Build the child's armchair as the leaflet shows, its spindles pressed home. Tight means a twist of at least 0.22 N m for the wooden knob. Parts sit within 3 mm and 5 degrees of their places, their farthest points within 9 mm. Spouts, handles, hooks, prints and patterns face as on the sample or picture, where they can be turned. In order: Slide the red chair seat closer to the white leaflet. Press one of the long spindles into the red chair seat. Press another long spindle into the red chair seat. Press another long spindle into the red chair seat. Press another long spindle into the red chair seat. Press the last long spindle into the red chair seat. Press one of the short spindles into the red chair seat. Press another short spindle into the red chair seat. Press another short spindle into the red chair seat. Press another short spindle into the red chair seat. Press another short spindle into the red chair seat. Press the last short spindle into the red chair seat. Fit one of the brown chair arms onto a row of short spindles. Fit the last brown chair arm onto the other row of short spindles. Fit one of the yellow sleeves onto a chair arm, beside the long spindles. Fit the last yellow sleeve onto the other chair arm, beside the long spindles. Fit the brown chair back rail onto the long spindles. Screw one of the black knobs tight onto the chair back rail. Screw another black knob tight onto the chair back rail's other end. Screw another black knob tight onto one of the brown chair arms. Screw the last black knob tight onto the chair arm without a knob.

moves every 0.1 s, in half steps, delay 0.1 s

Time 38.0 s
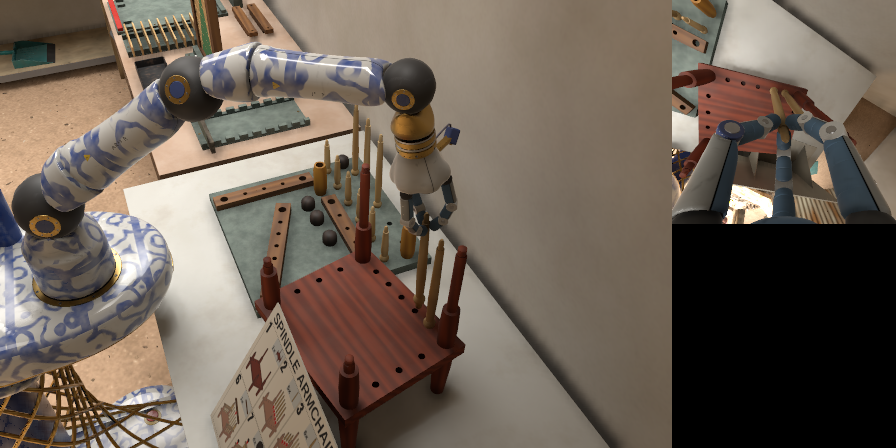C543 R535673434518598497533491406008t500487646i509505646m489506646e445624454

R500512500i490494494m512491492
R498512502
R498512500
R500508498
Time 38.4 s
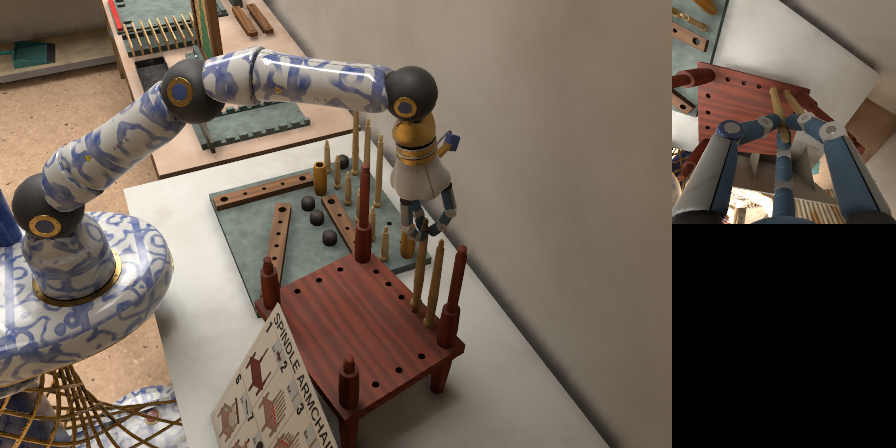C543 R535676434517598497533491406008t500487646i509505646m489506646e445624455

R500502500
hold
R500500500
hold
hold
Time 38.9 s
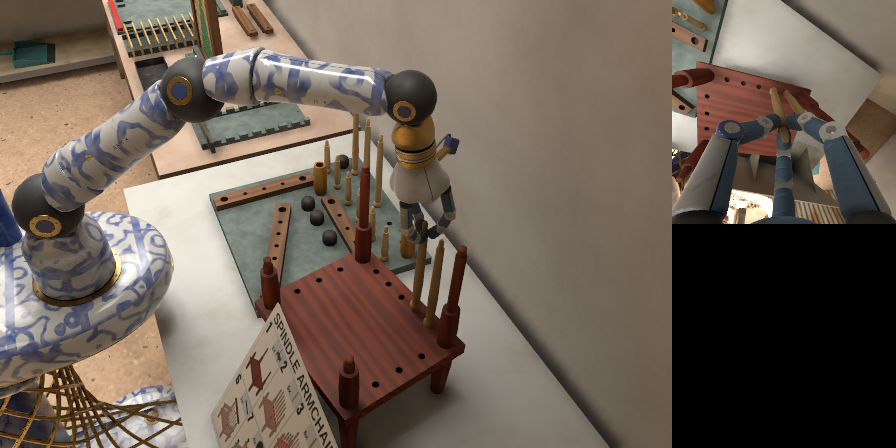C543 R535677434517598497533491406008t500487646i509505646m489506646e445624455

R500508500t500513493i487492492m515489490
R500514500t500521488i477486484m524484481
R500516500t500525484i472484478m529481475
R498514500
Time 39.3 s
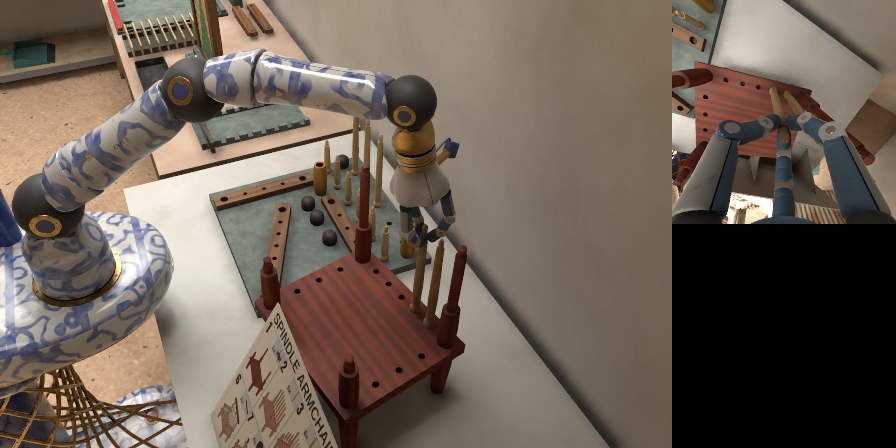C543 R535679434518598497533491406006t500488645i509505645m490506646e445624456

R498518500t500526482i471483475m531480472
R502522500t500529480i468481471m534478468
Rt500531477i465479465m536476463
R502520500t500532477i463479461m538477461
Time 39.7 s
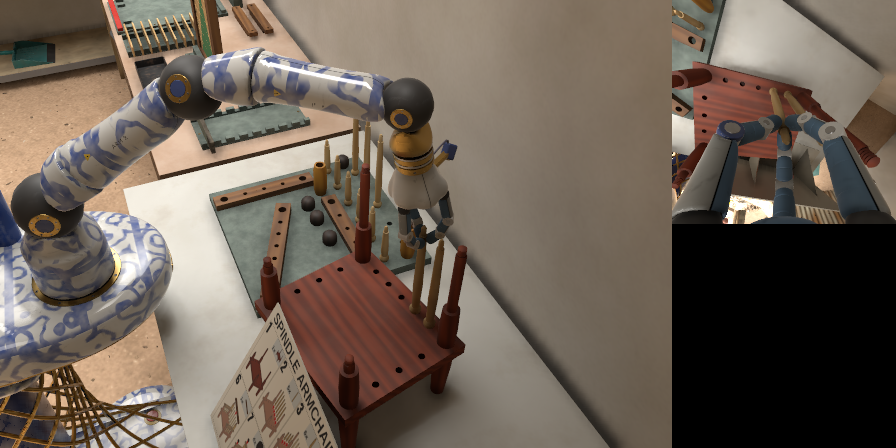C543 R534680434518598497533491406005t500489645i508505645m490507645e445624456

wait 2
R502512500
R502506500
R502500500
R502496498
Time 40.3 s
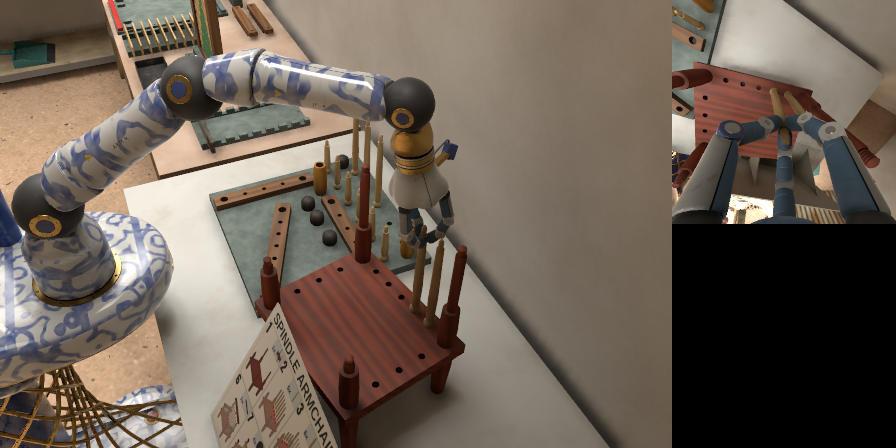C543 R535680434517598497533491406005t500489645i508505645m490507645e445624456

hold
Rt500528481i467481469m534480469
R498496500t500526482i468482471m533481471
Rt500529479i465480466m536479466
Rt500524484i471483474m530482474
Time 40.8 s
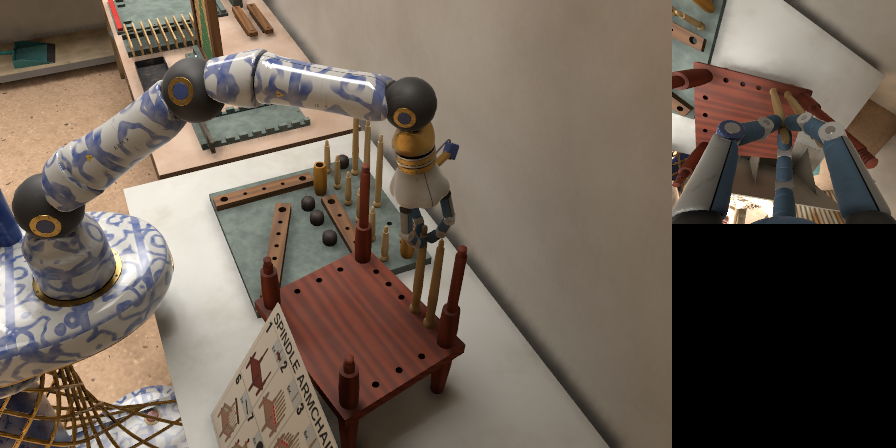C543 R535680434517598497533492406006t500489645i508505645m490507645e445624456

Rt500509495i489494493m512493493
Rt500499500i501500500m499500500
R500490500t500499500i501501500m499501500
R500482500t500499500i501501500m499501500
R496464502t500499499i501501499m499501499
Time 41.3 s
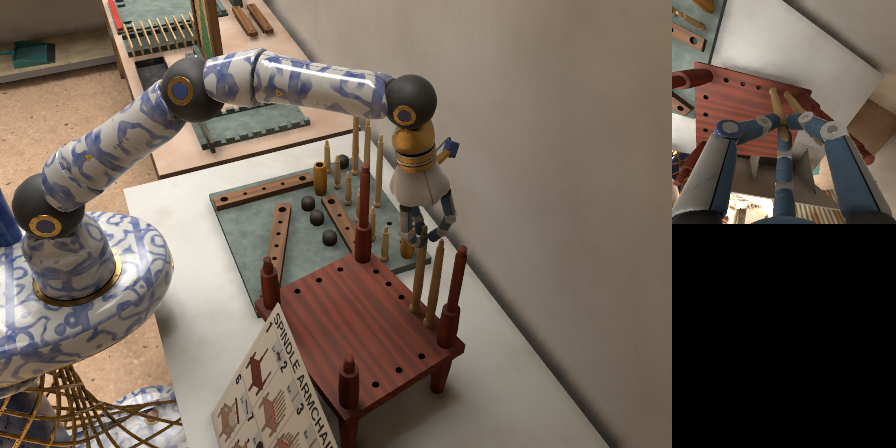C543 R535678434517598497533491406011t500486646i511506646m488508646e445624455

R493450508t500499499
R486450525500498500500t500495500i506504500m495502500
R480460549500494500500t500495501i507504501m495502501
R478480581500488498500t500495501m495502501e466472550
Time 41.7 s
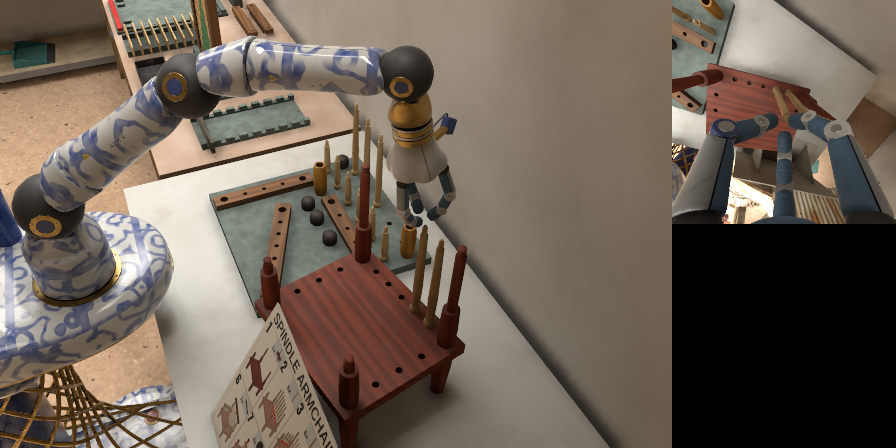C543 R532668440518598498535491407020t500482645i515509645m484510646e442621457

R478500605500482496500t500497501e459470561
R481516617500478494500e460476559
R483522617500478494500
R485526619500478496500
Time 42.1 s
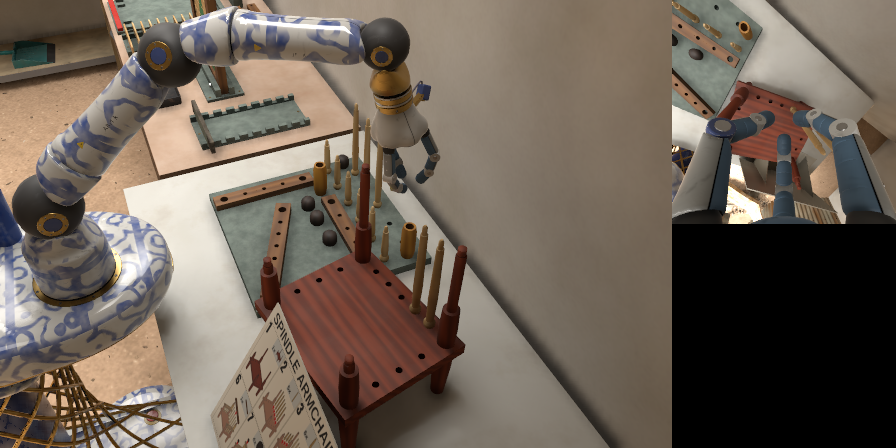C543 R528670465522598501549490413025t500479646i518510646m482511646e434616470

R487526619500480496500
R489530620502482496500
R491532620502482496500
R491532618500482496500
